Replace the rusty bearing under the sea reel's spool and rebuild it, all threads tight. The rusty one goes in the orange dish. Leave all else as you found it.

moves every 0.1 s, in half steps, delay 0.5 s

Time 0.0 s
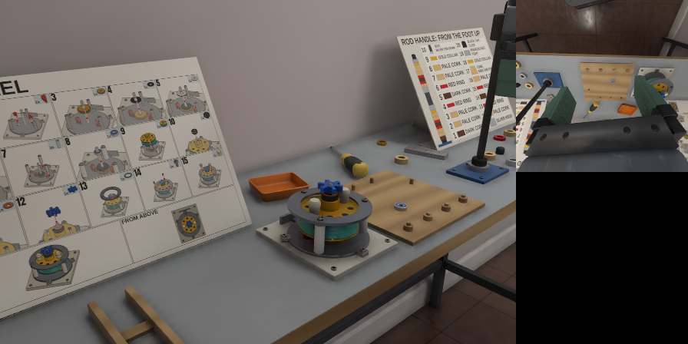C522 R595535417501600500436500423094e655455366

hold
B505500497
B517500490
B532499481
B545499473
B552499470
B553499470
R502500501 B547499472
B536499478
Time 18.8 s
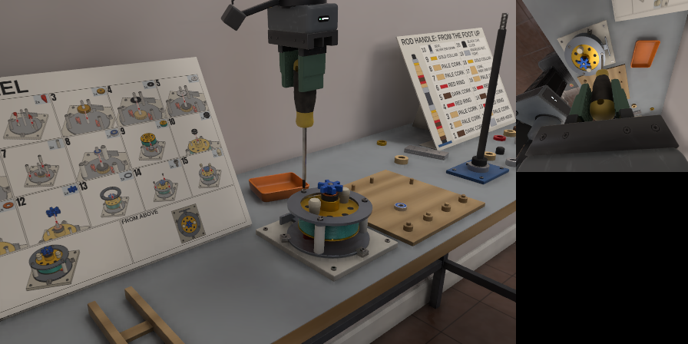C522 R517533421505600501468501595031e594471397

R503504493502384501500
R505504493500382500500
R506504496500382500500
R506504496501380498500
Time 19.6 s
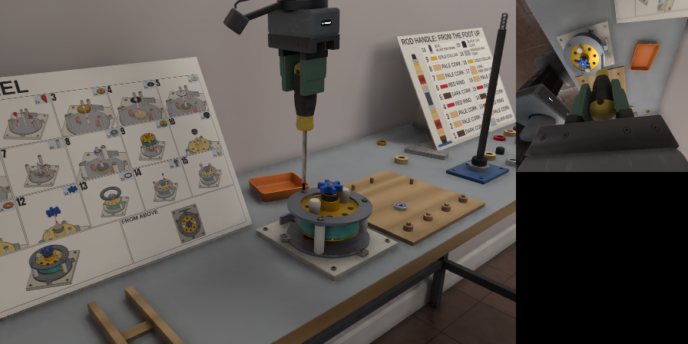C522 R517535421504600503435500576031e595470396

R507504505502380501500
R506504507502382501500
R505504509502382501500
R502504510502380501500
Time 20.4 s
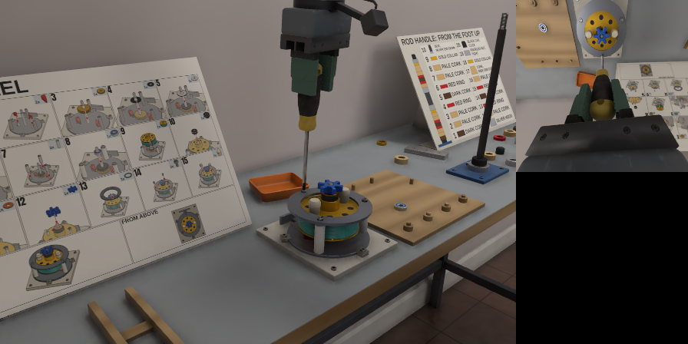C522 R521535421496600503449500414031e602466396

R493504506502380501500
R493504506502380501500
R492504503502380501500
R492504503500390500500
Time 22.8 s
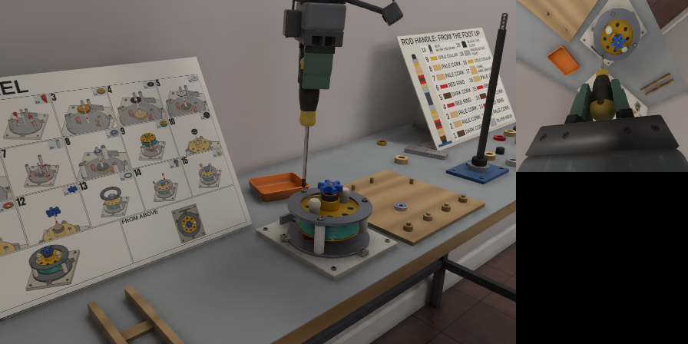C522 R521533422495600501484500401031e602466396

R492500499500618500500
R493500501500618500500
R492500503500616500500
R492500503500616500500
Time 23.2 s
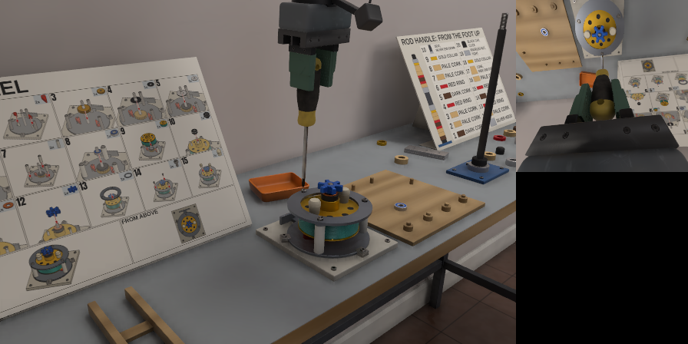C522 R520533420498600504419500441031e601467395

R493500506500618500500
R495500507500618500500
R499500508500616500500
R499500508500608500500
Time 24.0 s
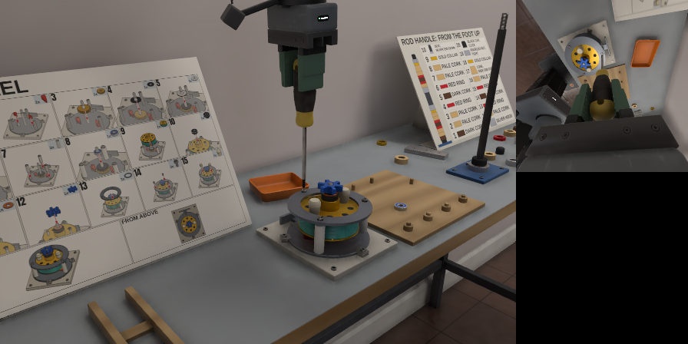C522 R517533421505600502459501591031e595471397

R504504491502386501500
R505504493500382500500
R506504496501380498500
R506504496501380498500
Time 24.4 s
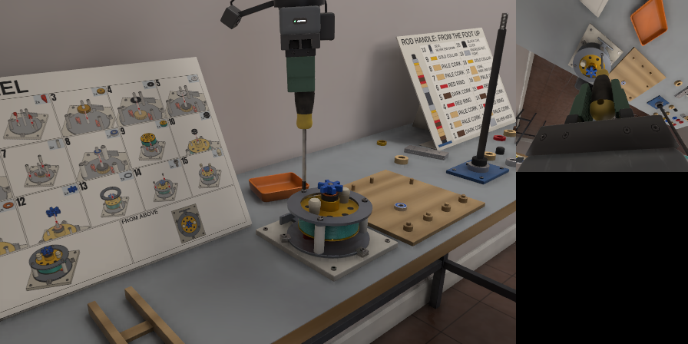C522 R516535422505600499502501600031e594472398

R508504497500380500500
R509504499500380500500
R508504501500382500500
R507504503501382498500
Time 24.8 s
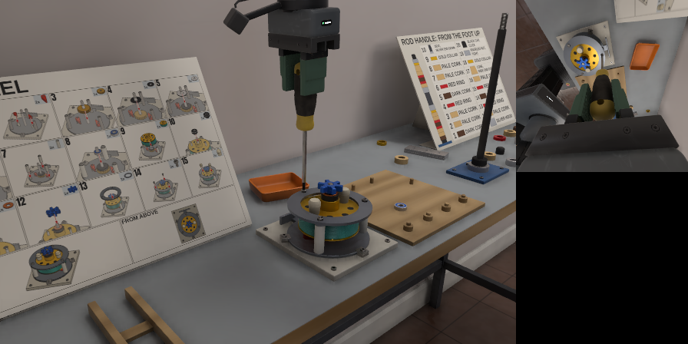C522 R517535421503600503435500576031e596470396

R507504505502380501500
R506504507502380501500
R505504509500380500500
R502504510500380500500
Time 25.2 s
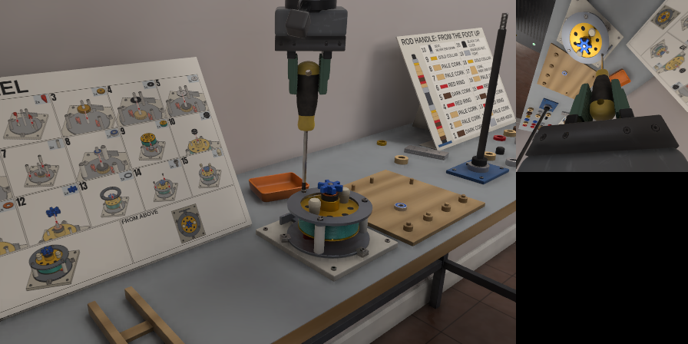C522 R519535420499600505401500485031e599467395

R501504509502382501500
R499504508502382501500
R496504509502380501500
R494504508502380501500
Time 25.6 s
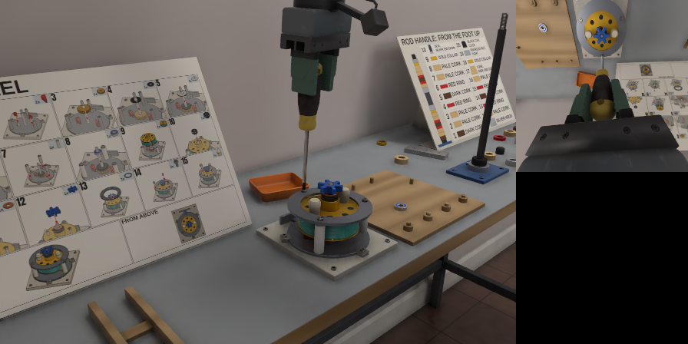C522 R520535421496600503440500420031e601466395

R492504508502380501500
R493504506502382501500
R492504503502382501500
R492504503502388501500
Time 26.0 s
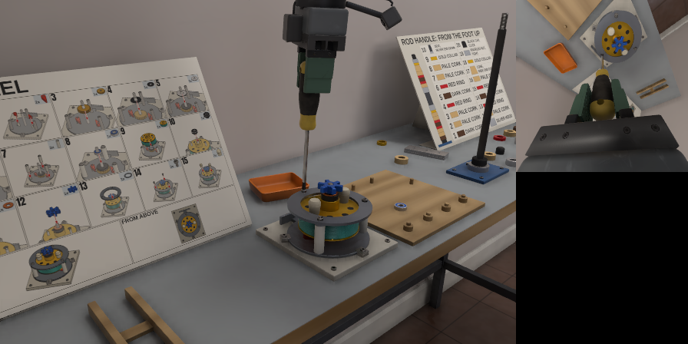C522 R521535423495600498536500407031e601467397

R495504502500430500500
R497504501500474500500
hold
hold
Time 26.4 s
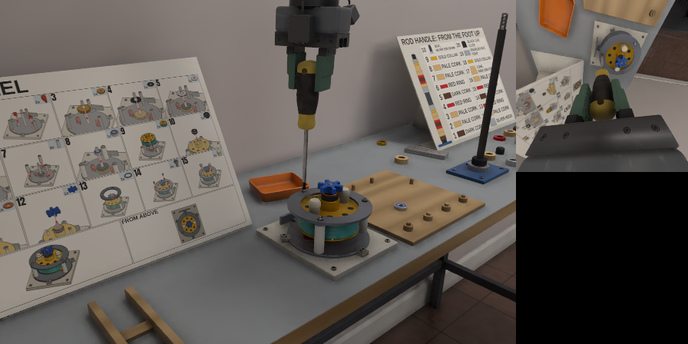C522 R519535424498600495595500469031e598469399

R500496500500506500500
R502490501500520500500
R504488500500558500500
R507492499500596500500
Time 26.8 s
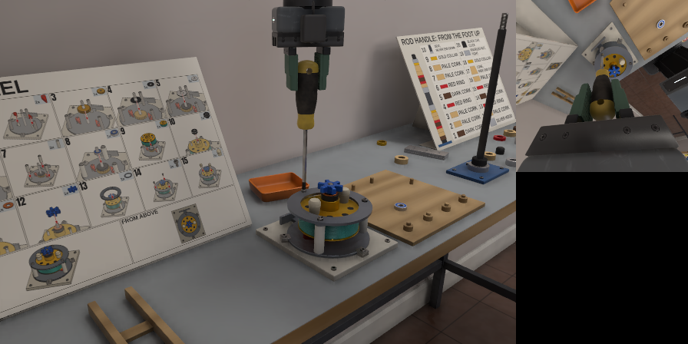C522 R518535424501600495599500512031e597470399

R508496497500612500500
R508500497500616500500
R507500494500616500500
R505500493498616499500
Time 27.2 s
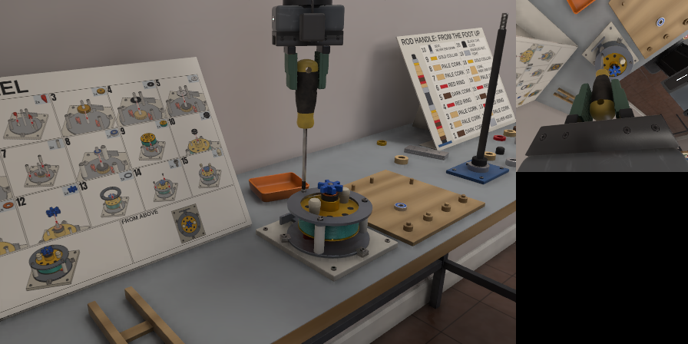C522 R519533424500600495600500499031e598469399

R503500493498618499500
R501500492500618500500
R499500491500616500500
R499498491498616499500
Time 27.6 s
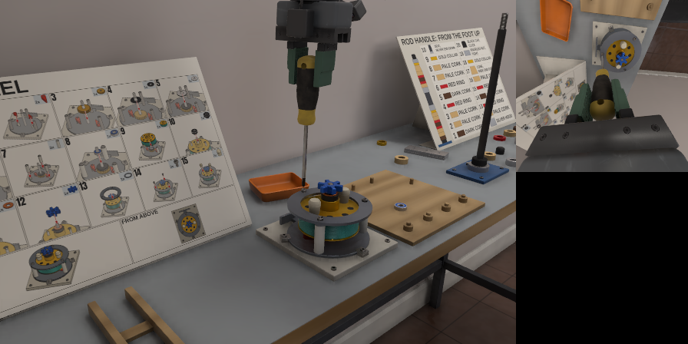C522 R520533424496600497566500425031e601467397

R497498492498618499500
R494500493500618500500
R493502495500616500500
R493500497500616500500
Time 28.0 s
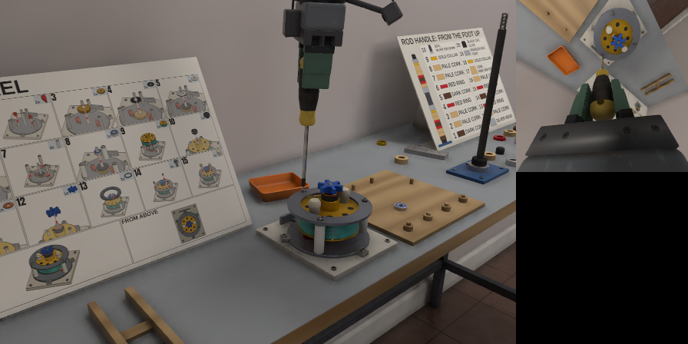C522 R521533422495600501484501401031e602466396

R492500499500618500500
R491500501500618500500
R492500503499616502500
R492500503499616502500
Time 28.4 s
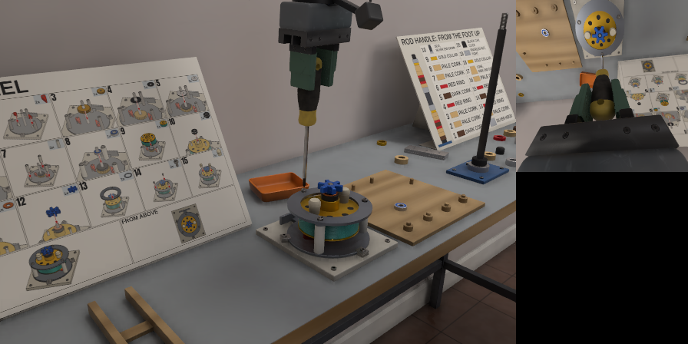C522 R520533420498600504413501450031e600467395

R493500506500618500500
R495500507500618500500
R499500508500616500500
R499500508498608499500
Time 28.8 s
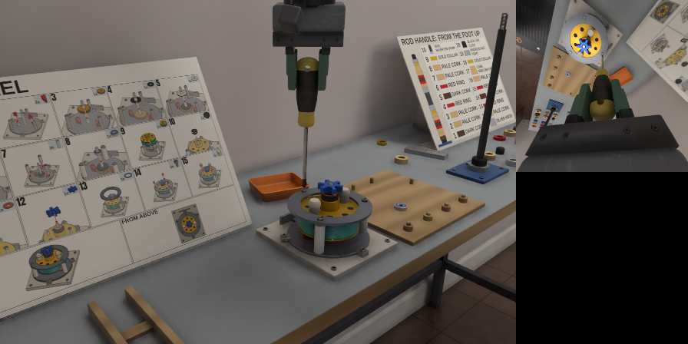C522 R518533420502600505407500536031e597469396

R498506506500568500500
R499510502500516500500
R502508496500454500500
R503504493500406500500
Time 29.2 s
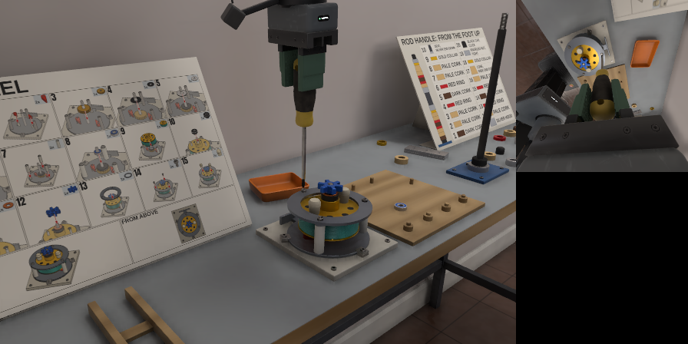C522 R517533421505600502469500595031e595471397

R503504493502386501500
R505504493500382500500
R506504496500380500500
R506504496500380500500
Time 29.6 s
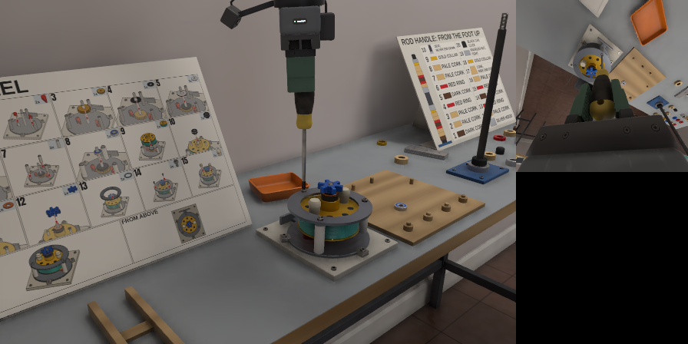C522 R516535422505600499502500600031e594472398

R508504497502380501500
R509504499502380501500
R508504501502382501500
R507504505501382498500
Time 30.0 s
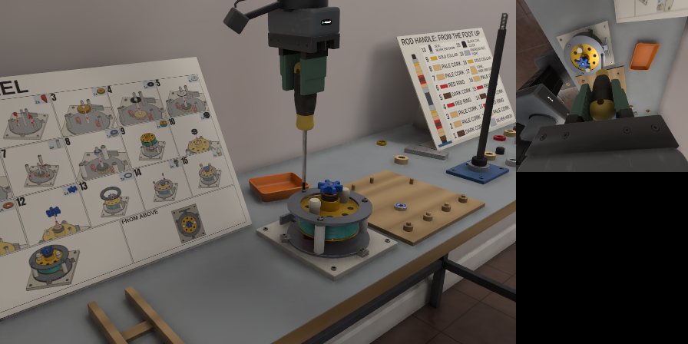C522 R517535421504600503435500576031e595470396

R506502507500380500500
R506504507502380501500
R503502508502382501500
R502502510502382501500
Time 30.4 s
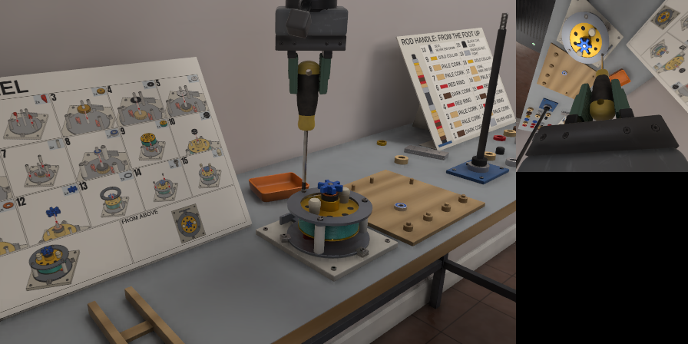C522 R519535420499600505401500485031e600467395

R501502509502382501500
R499502508502382501500
R496502509502382501500
R494502508502382501500
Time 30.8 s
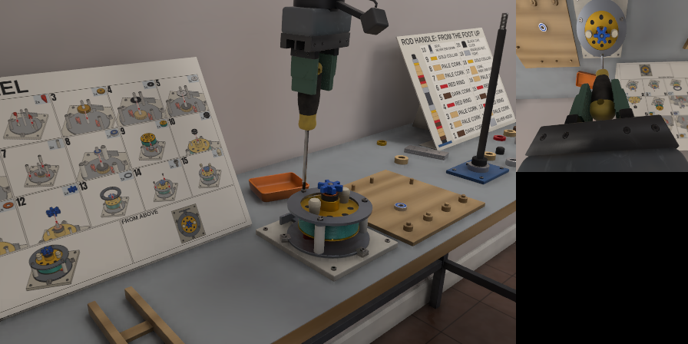C522 R521535421496600503441500419031e601466395

R493502506502380501500
R491502505502380501500
R492504503500382500500
R493504501500390500500
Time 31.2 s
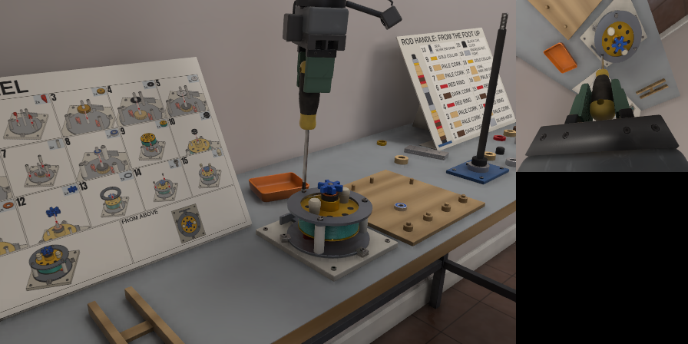C522 R521534423496600498536500407031e601467397

R496504500500432500500
R498504499500476500500
R500504500
hold
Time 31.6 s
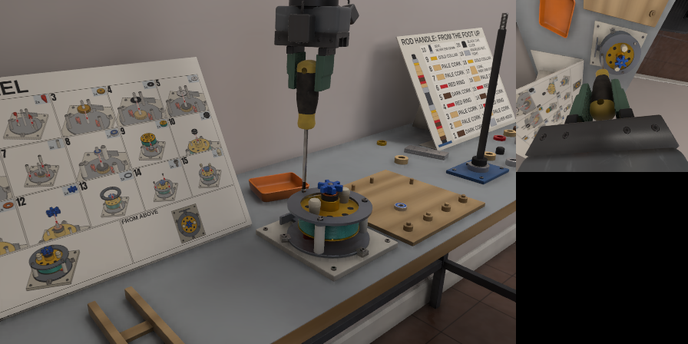C522 R519534424498600495592500460031e599469398

R500502500
R500496500500506500500
R502490501500520500500
R504488500500558500500
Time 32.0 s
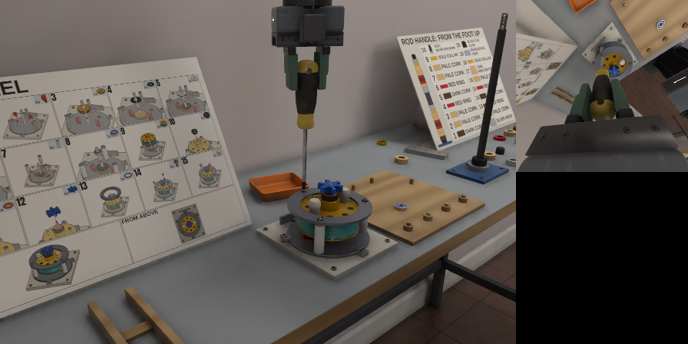C522 R518534424501600495599500512031e596470399

R507492499500596500500
R508496497500614500500
R508500497500616500500
R507500494500616500500
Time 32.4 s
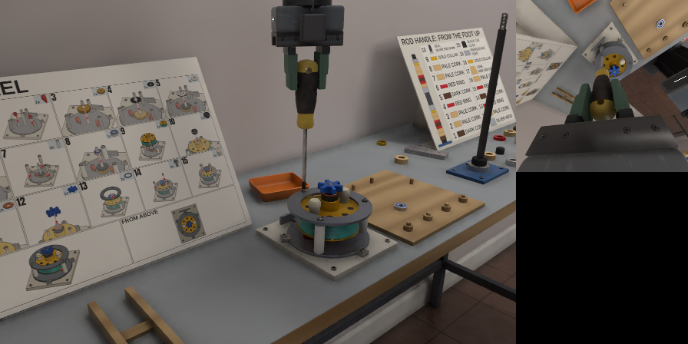C522 R518534424500600495600500505031e597470399

R505500493498616499500
R503498493498618499500
R501498492500618500500
R499500491500616500500
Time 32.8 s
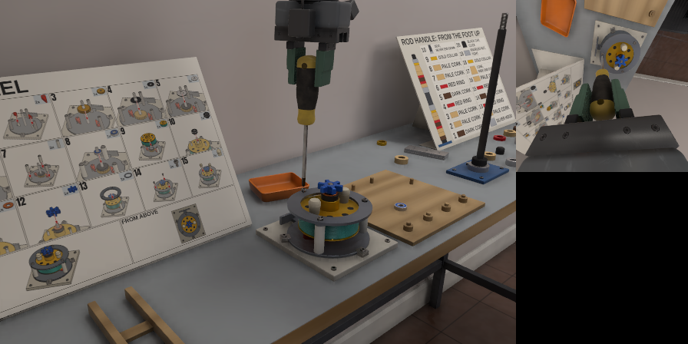C522 R520533424497600497574500433031e600467398

R499500491500616500500
R497500492498618499500
R494500493498618499500
R493500495500616500500
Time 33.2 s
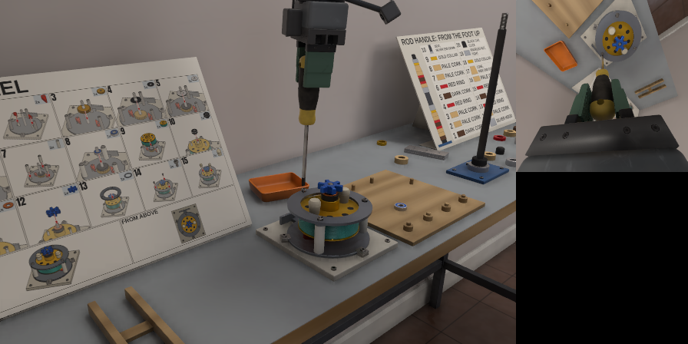C522 R521533422495600500494500400031e602466396

R493500497500616500500
R492500499499618502500
R491500501500618500500
R493500501500616500500
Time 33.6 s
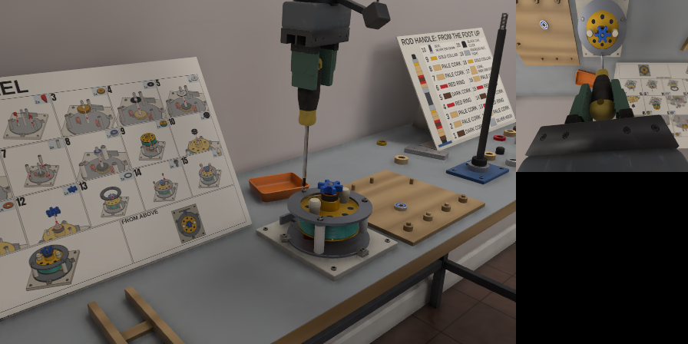C522 R520533420498600504419500441031e601466395

R494500504500616500500
R495500507500618500500
R494500508500618500500
R497500507500616500500
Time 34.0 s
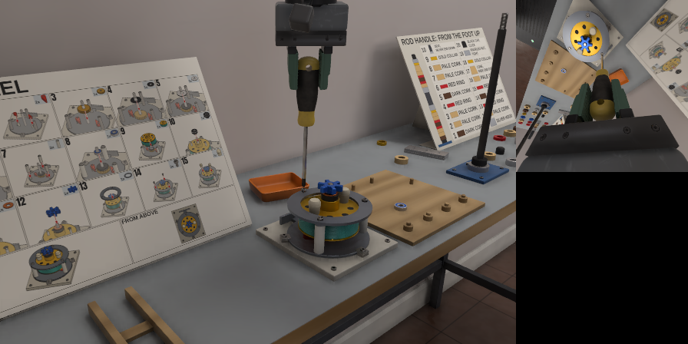C522 R518533420501600505401500514031e599468395

R497500507500608500500
R498504506500568500500
R502512501500516500500
R502510496500454500500
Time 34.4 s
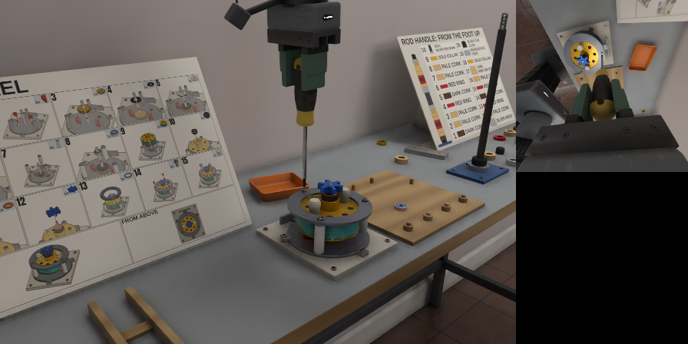C522 R517533421505600502458500591031e595471397

R502504494500406500500
R503504493500386500500
R505504493502382501500
R507504494500380500500
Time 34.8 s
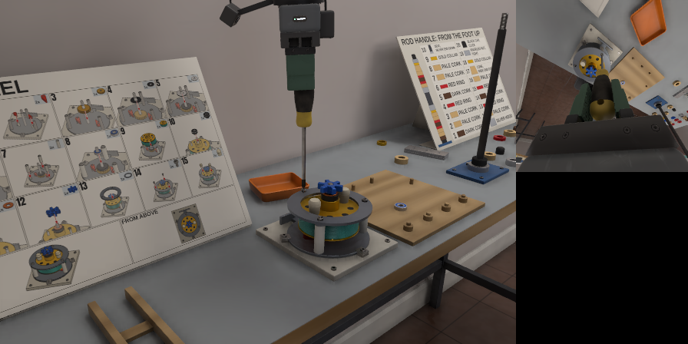C522 R516534422505600499507500600031e594472398

R506504496500380500500
R508504497500382500500
R509504499502382501500
R508504501500380500500
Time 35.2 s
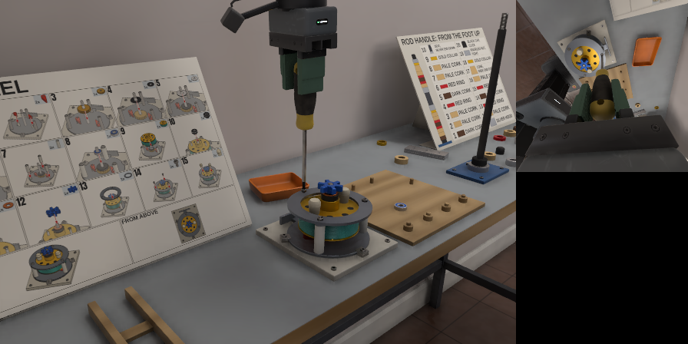C522 R517534421504600503435500576031e595470396

R507504505500380500500
R507504505502380501500
R506504507502382501500
R503502508502382501500
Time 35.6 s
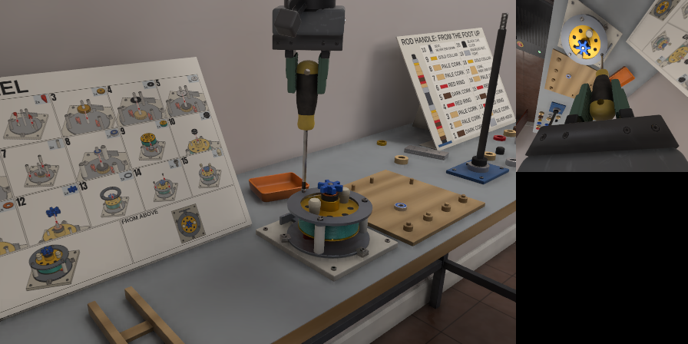C522 R519534420499600505400500497031e599468395

R502502510503380499500
R501502509502380501500
R498502510502382501500
R496502509502382501500
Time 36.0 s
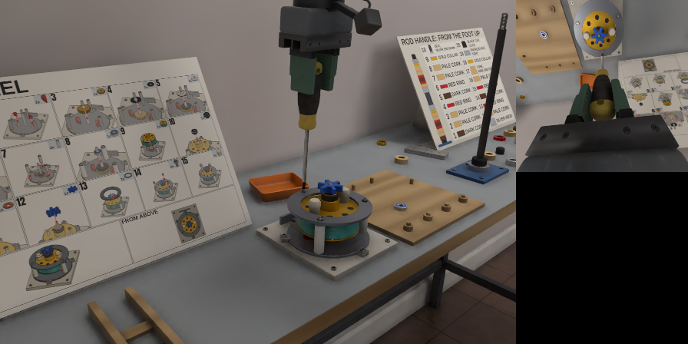C522 R521534421496600503440500420031e602466395

R494502508502382501500
R493502506502382501500
R491502505502382501500
R492502503502382501500
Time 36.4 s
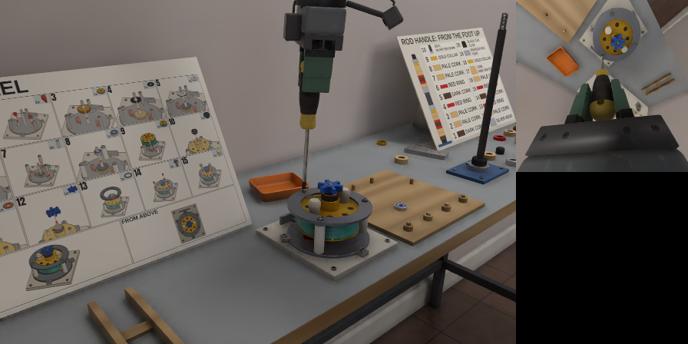C522 R521534423495600498526500403031e601466397

R493502501502390501500
R496502500502432501500
R497504501500476500500
hold
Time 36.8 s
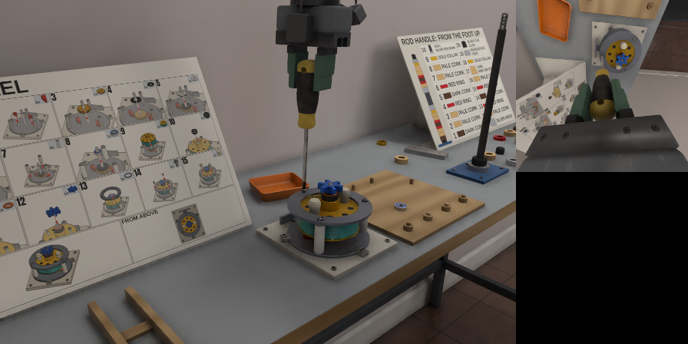C522 R519534424498600495592500460031e599469399

hold
R500496500500506500500
R502490501500520500500
R504488500500558500500
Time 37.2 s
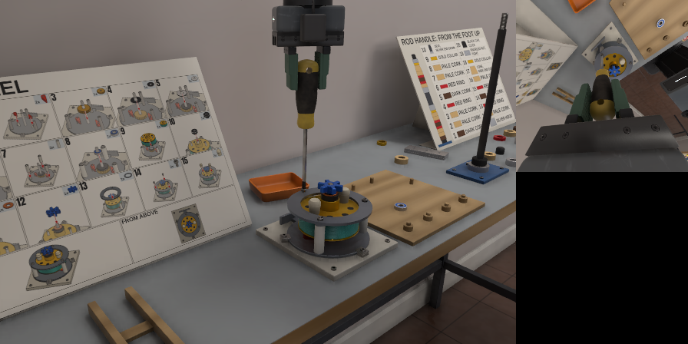C522 R518534424501600495599500512031e597470399

R507492499500596500500
R508496497500614500500
R508500497500616500500
R507500494500616500500
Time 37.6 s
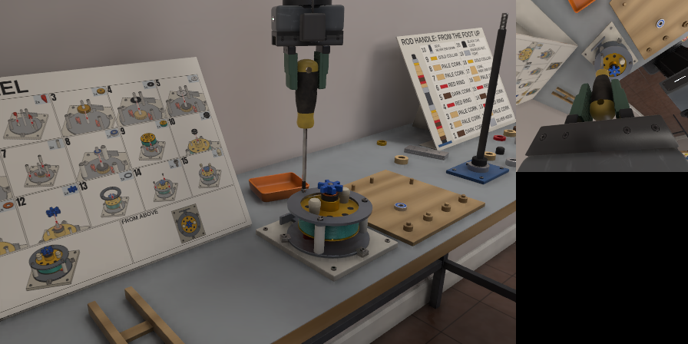C522 R518534424500600495600500505031e597470399

R505500493498618499500
R503498493498618499500
R501498492500616500500
R499500491500616500500
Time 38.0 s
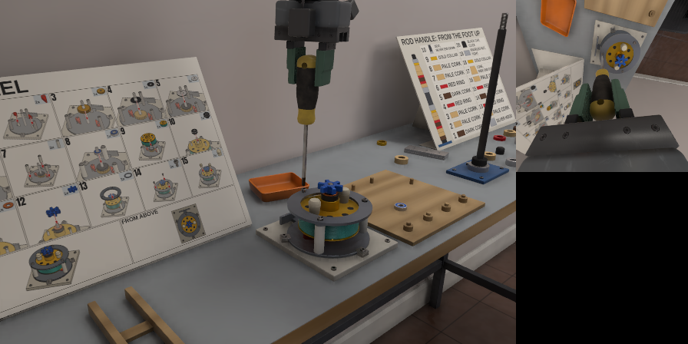C522 R520533424496600496574500433031e600467398

R499500491498618499500
R497500492498618499500
R494500493500618500500
R493500495500616500500
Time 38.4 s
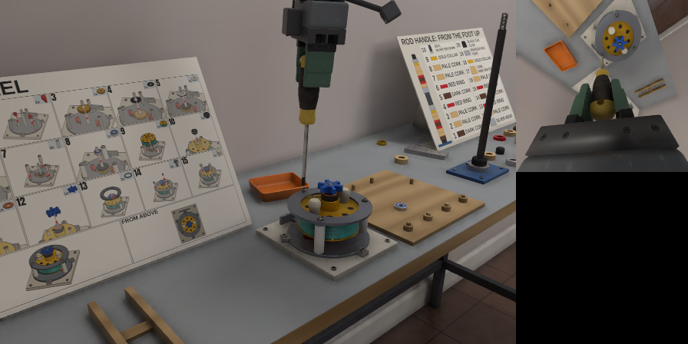C522 R521533423495600500506500400031e602466397

R493500497500616500500
R492500499500618500500
R491500501500618500500
R492500503499616502500
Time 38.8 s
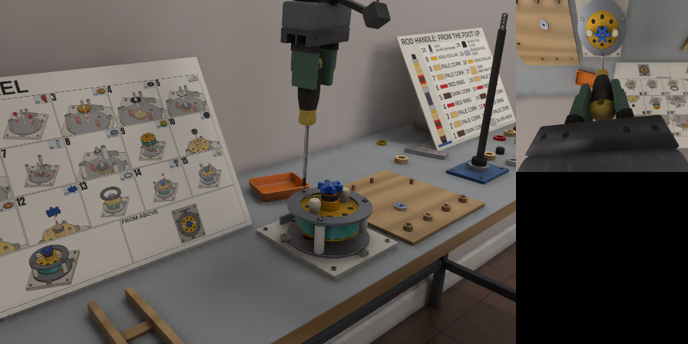C522 R520533421497600504426500432031e601466395

R492500503499616502500
R496500505500618500500
R495500507500618500500
R497500507500616500500
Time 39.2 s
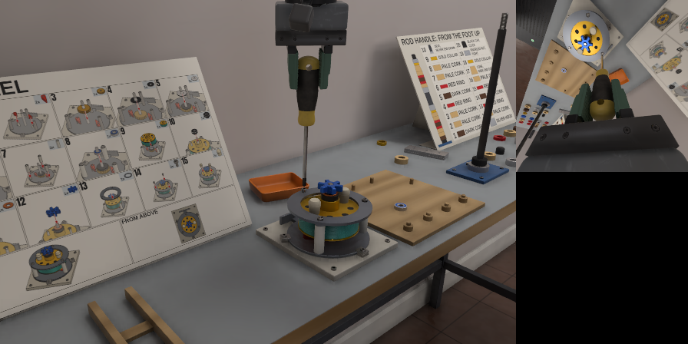C522 R518533420502600505403501525031e598469395

R499500508498608499500
R500506506500568500500
R499510502500516500500
R500508496500454500500
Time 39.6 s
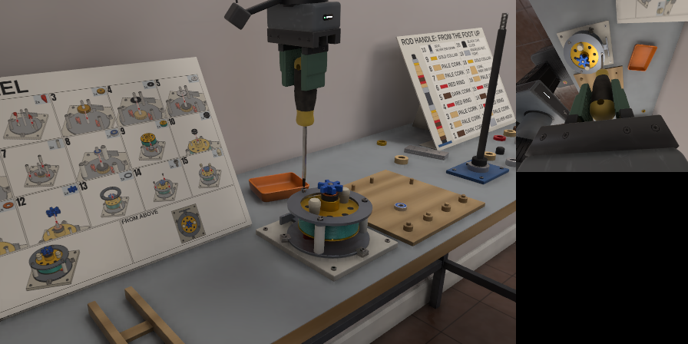C522 R517533421505600502458500591031e595471397

R500504494500408500500
R503504493502388501500
R505504493500382500500
R507504494500382500500
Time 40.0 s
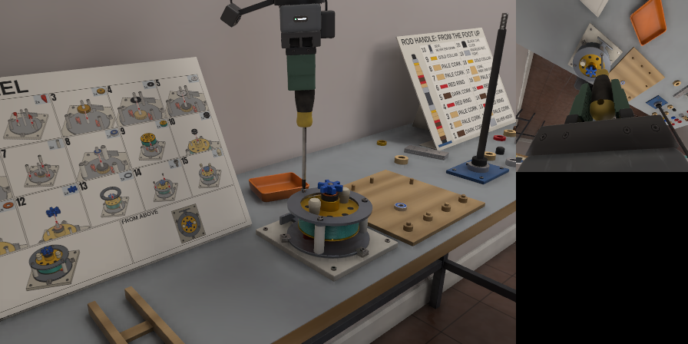C522 R516534422505600499507500600031e594472398

R508504497500382500500
R508504497500382500500
R509504499500382500500
R508504501502382501500
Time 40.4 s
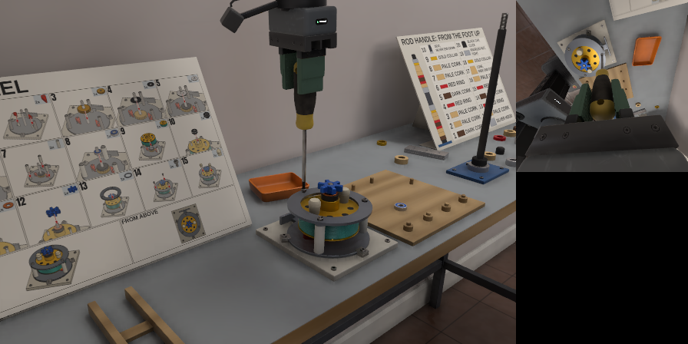C522 R517534421504600503444500583031e595471397

R507504503500382500500
R506504507501382498500
R506504507502382501500
R505504509502382501500
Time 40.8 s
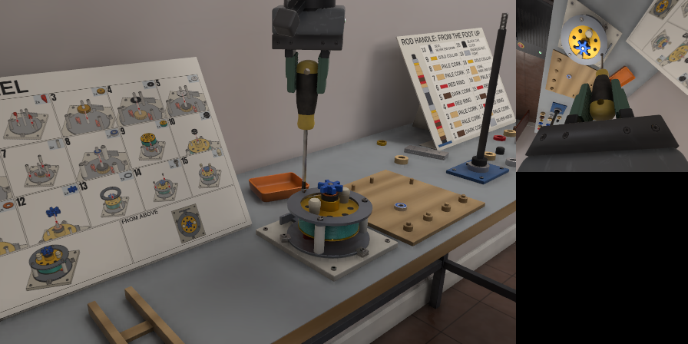C522 R519534420500600505400500498031e599468395

R502504510502382501500
R500504511500382500500
R498504510502382501500
R496504509502382501500
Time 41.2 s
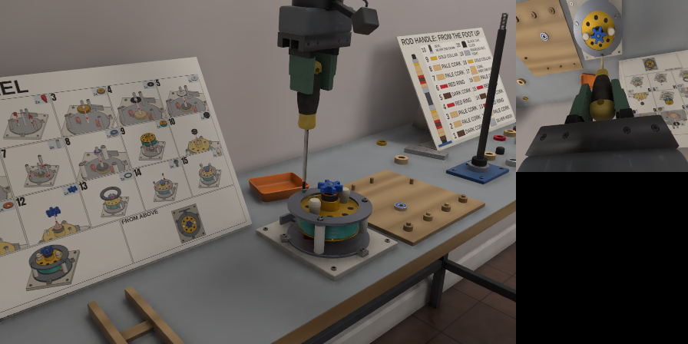C522 R520534421496600503430500429031e601466395

R495504507502382501500
R495504507502382501500
R493504506502382501500
R491504505500382500500
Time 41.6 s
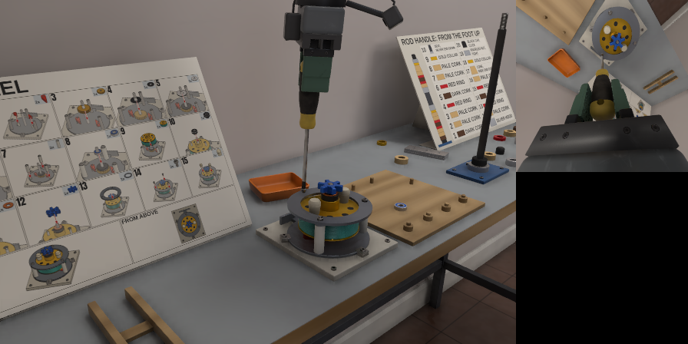C522 R521534423495600499511499401031e602466396

R490504502500382500500
R492504499502382501500
R493504497502382501500
R493504497500382500500
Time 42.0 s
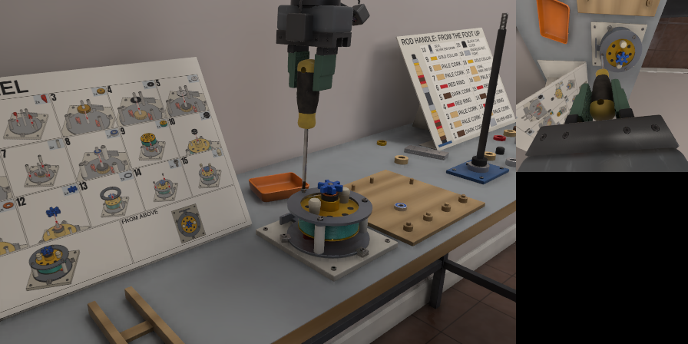C522 R520534424498600495589500455031e599468398

R493504495500390500500
R497504497499432502500
R498504499499476502500
hold
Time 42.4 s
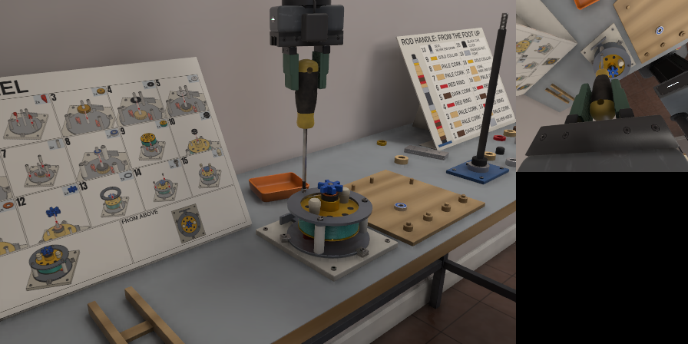C522 R518534424502600495595500531031e596470399

R500504500500500500500
R500500500500502500500
R500484500500518500500
R500468500500540500500
